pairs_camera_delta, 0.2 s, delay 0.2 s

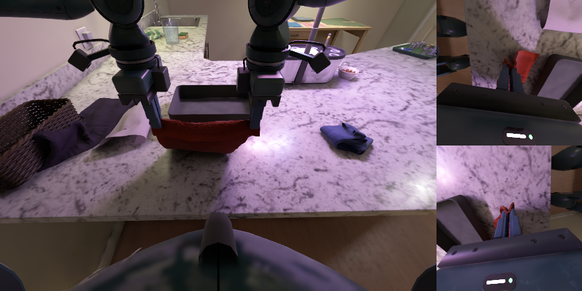R 81 -54 373, 1 70 72, -2 72 -70, 5. L -138 -54 371, 0 70 71, 2 -71 70, 5. Base. Head 0 46. Camera 1287, 0 -70 -72

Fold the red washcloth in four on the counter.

R: position x=+1 y=-100 z=-2 rotation rx=+0.1 ry=+0.1 rz=-0.1 grip=+1 | L: position x=+2 y=-100 z=-2 rotation rx=+0.1 ry=-0.1 rz=+0.1 grip=+2 | base forward=+0 left=+0 turn_left=+0.0
